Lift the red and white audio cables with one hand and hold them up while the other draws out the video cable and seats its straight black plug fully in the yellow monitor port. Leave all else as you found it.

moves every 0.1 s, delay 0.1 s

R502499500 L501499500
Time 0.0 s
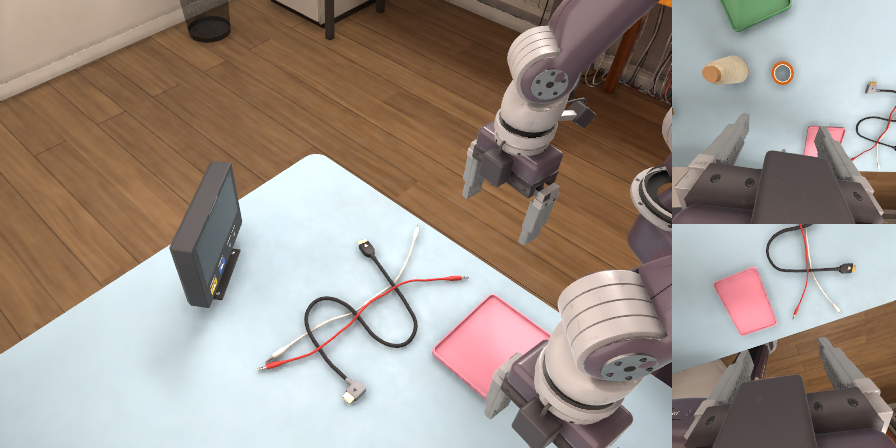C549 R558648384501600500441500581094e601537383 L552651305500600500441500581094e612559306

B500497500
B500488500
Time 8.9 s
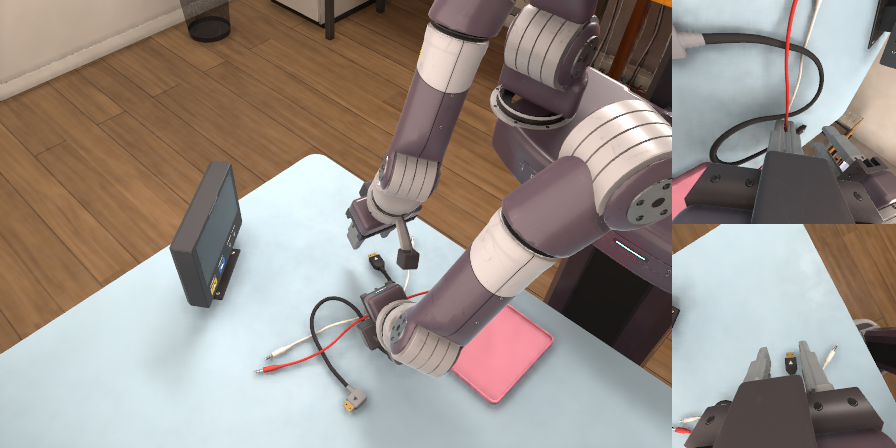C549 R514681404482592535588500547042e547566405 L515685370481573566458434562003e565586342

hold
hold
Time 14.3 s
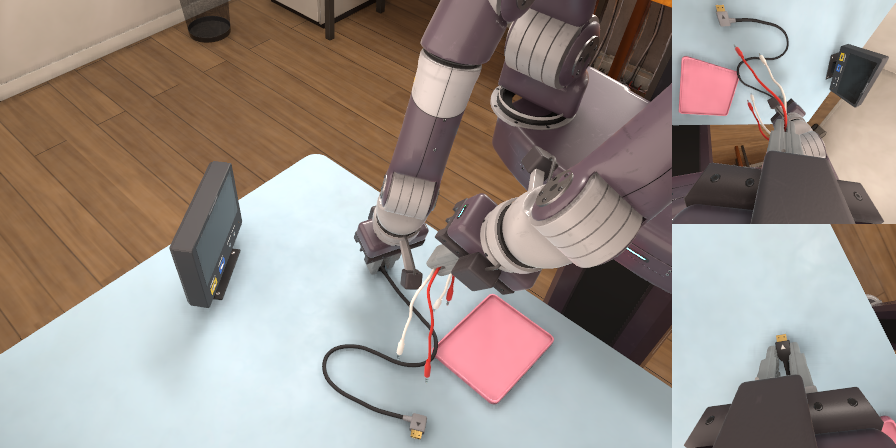C549 R519691397489596525592500540019e544571401 L531635354466582545424447538003e601544347

hold
hold
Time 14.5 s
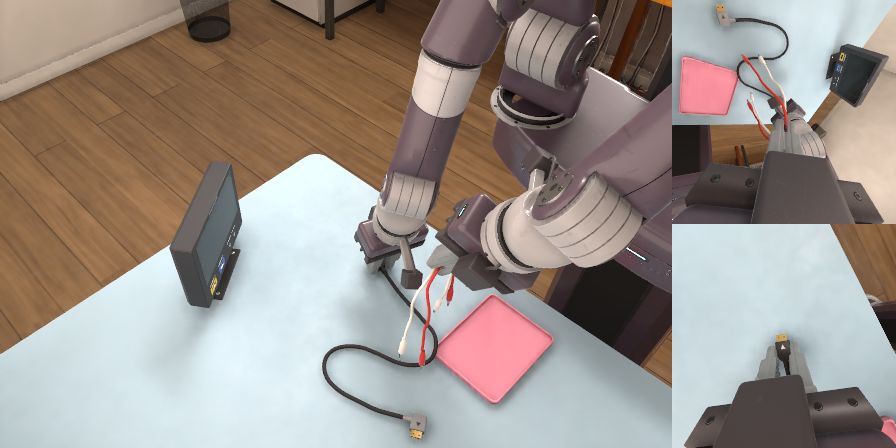C549 R519691397489596525592500540019e544571401 L531635354466582545424447538003e601544347

hold
hold
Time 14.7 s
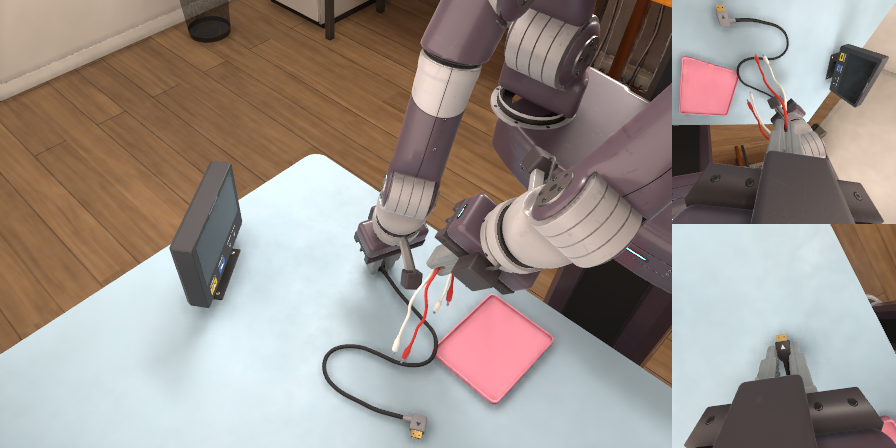C549 R519691397489596525592500540019e544571401 L531635354466582545424447538003e601544347

hold
hold
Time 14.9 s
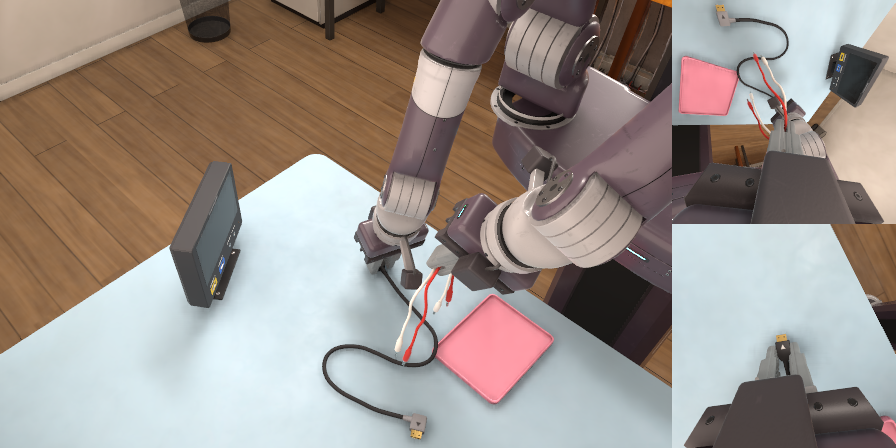C549 R519691397489596525592500540019e544571401 L531635354466582545424447538003e601544347

hold
hold
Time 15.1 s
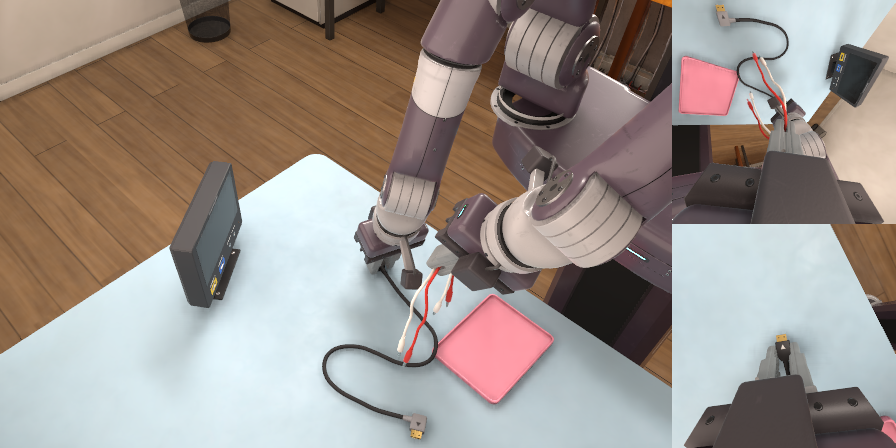C549 R519691397489596525592500540019e544571401 L531635354466582545424447538003e601544347

hold
hold
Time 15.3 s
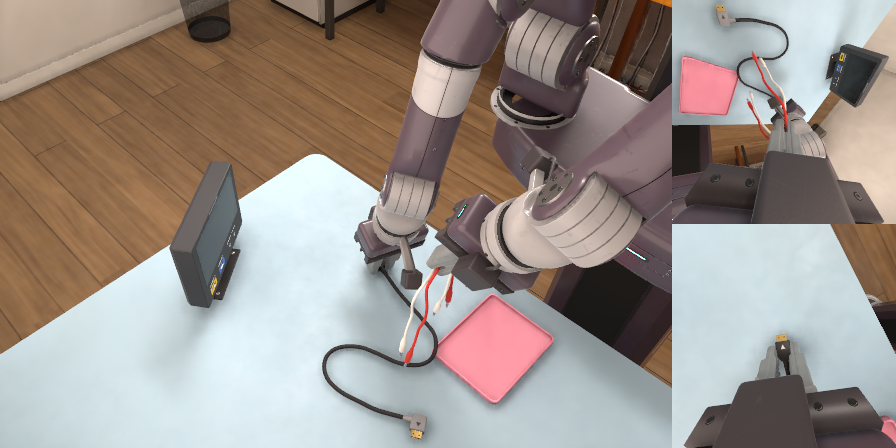C549 R519691397489596525592500540019e544571401 L531635354466582545424447538003e601544347

hold
hold
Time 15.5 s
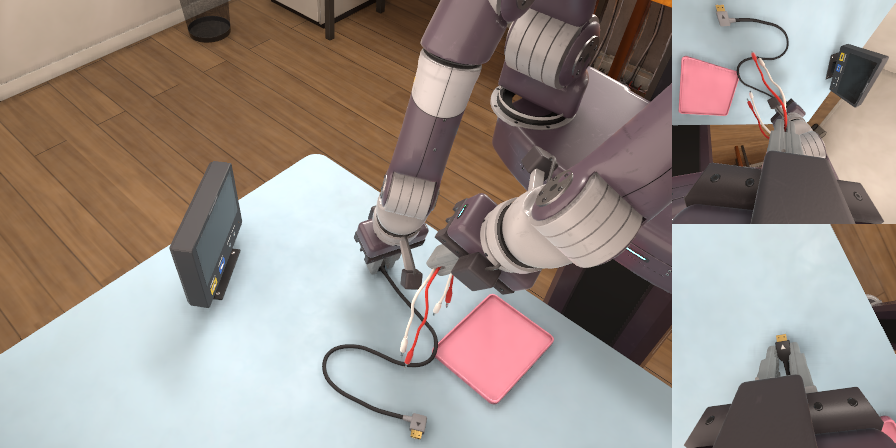C549 R519691397489596525592500540019e544571401 L531635354466582545424447538003e601544347

hold
R499497503500499500500
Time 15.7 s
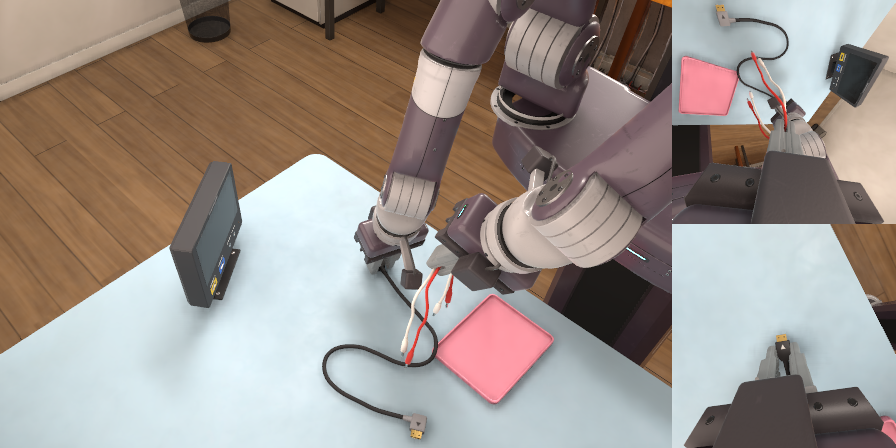C549 R519691397489596525592500540019e544571401 L531635354466582545424447538003e601544347

R496494506500497500500
R491489510500495501500
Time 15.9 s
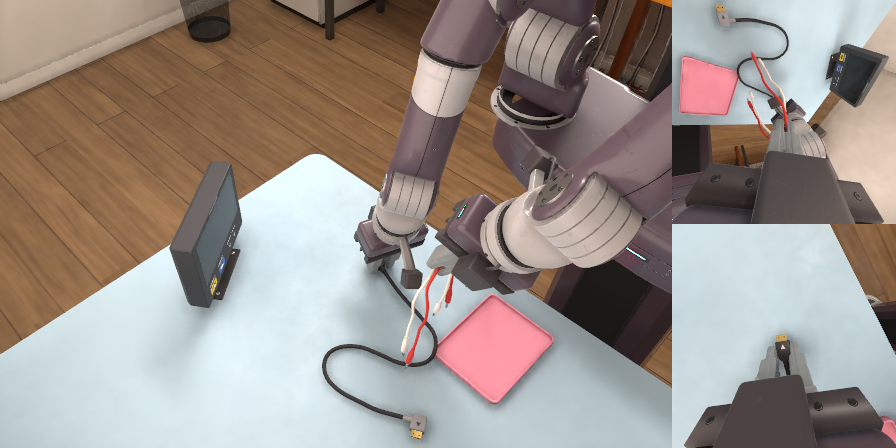C549 R519691397489596525591500541019e544571402 L531635354466582545424447537003e601544347

R486485512501493501500
R479483513502489502500
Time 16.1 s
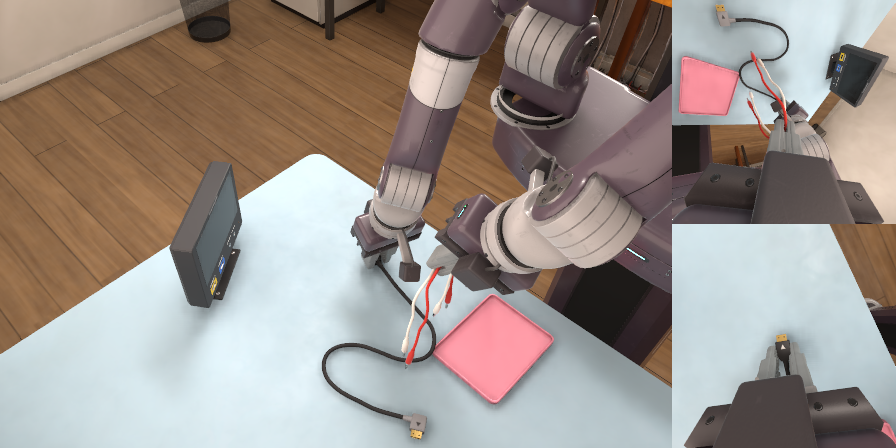C549 R517689399488596524590500544019e544569404 L531635354466582546424447537003e601544346

R473483510502486502500
R467486503502483502500
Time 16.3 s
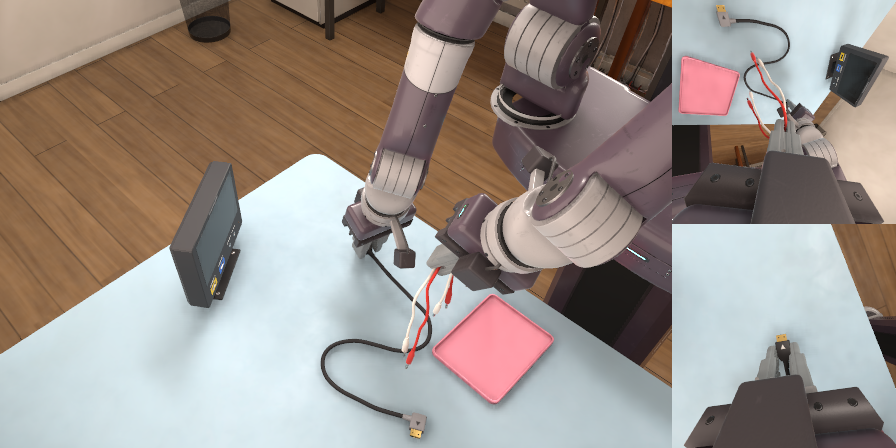C549 R513685402485596524586501551019e544567407 L531635354466582545424447537003e601544346

R464491496502481503500
R462495488502479503500
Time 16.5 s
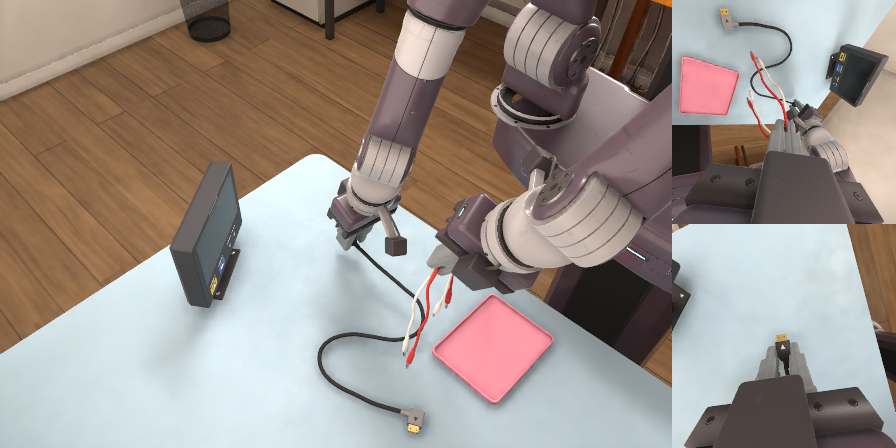C549 R505682403481596523579501561019e542565409 L531635354465582545424447537003e601544346

R461497481502478503500
R463498476501477504500
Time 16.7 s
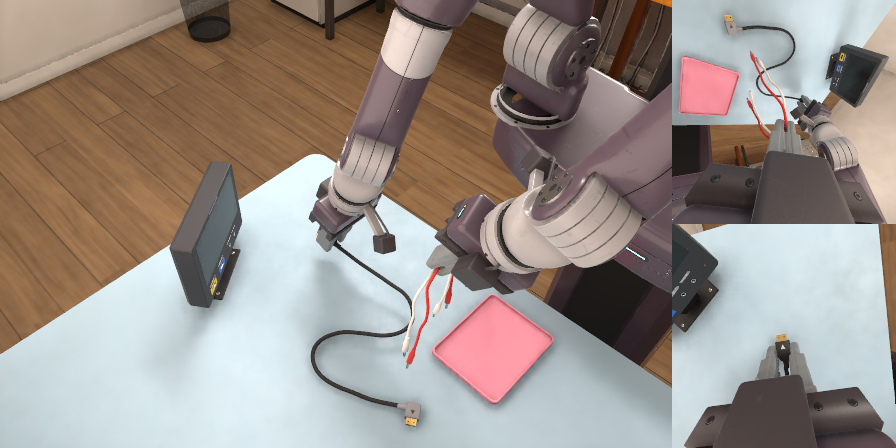C549 R497681401476595521569501573019e539566408 L531635354466582545424447537003e601544346

R465498472501477504500
R469498468501478503500
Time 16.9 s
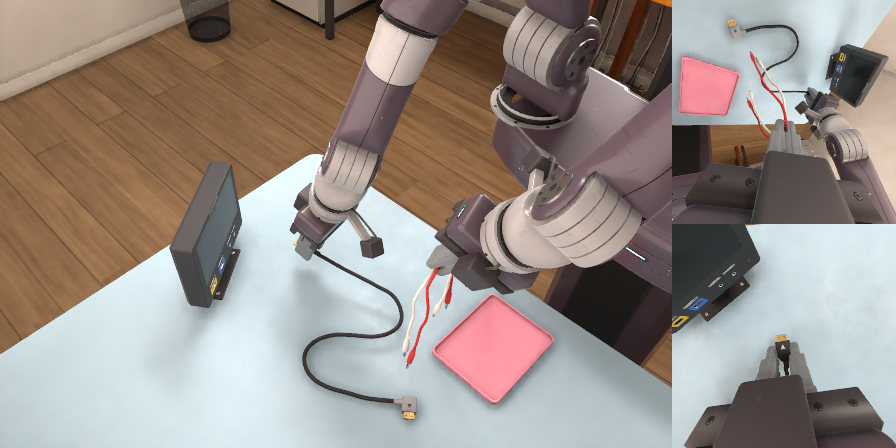C549 R489681396471594517555501583019e536568407 L531635354466582545424447537003e601544347

R472498465501479503500
R474498467501482503500 L501499500
